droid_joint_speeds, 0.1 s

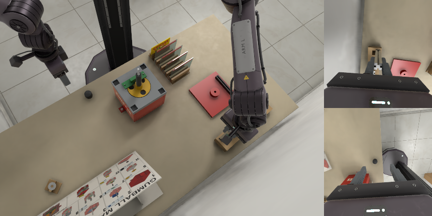R joints 118 54 -122 132 -72 5 50, 357 -204 1002, 0 0 -100, -91 -42 -1, 70. L joints 94 24 -127 39 -68 29 49, 643 343 940, 0 0 -100, -87 -49 0, 19. Torso joints 789. Base. Camera 816 9 1783, -34 13 -93, 18 98 7

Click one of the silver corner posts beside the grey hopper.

[0.00, -0.01, 0.00, 0.00, 0.00, 0.00, 0.00, 0.36, 0.21, 0.17, 0.41, 0.91, -0.16, -0.50, 0.51, 1.00, 0.000, 0.000, 0.000, 0.00]
